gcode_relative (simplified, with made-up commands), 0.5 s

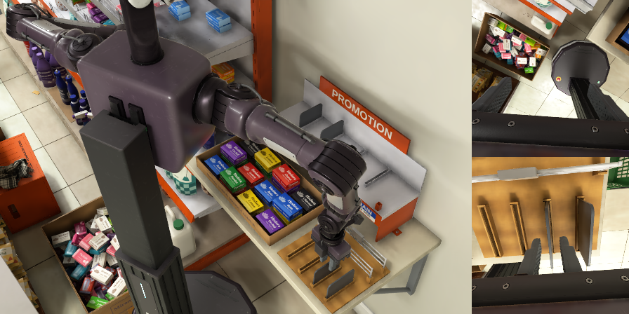R 118 -478 910, 0 0 -100, -41 -91 0, 26. L 260 290 1058, 0 0 -100, 0 -100 0, 110. Base. Camera -718 -750 2240, 58 39 -72, 52 -86 -5

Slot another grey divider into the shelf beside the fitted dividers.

T1 G91 G1 X0.8 Y0.8 Z-24.5
T2 G91 G1 X-0.1 Y-0.2 Z0.1
